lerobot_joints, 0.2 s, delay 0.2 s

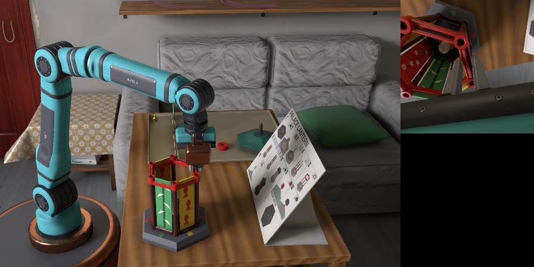R joints 21 8 86 0 85 52, 696 -247 219, 0 0 -100, 96 29 0, 17. Base. Camera 944 -1379 931, -18 87 -46, 98 21 0
{"j1.pos": 21.3, "j2.pos": 7.9, "j3.pos": 86.4, "j4.pos": 0.1, "j5.pos": 85.2, "j6.pos": 51.7, "grip.pos": 15, "forward.pos": 0.0, "left.pos": 0.0, "turn_left.pos": 0.0}

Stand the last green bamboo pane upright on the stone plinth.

{"j1.pos": 21.2, "j2.pos": 7.8, "j3.pos": 85.5, "j4.pos": 0.2, "j5.pos": 86.2, "j6.pos": 51.8, "grip.pos": 15, "forward.pos": 0.0, "left.pos": 0.0, "turn_left.pos": 0.0}
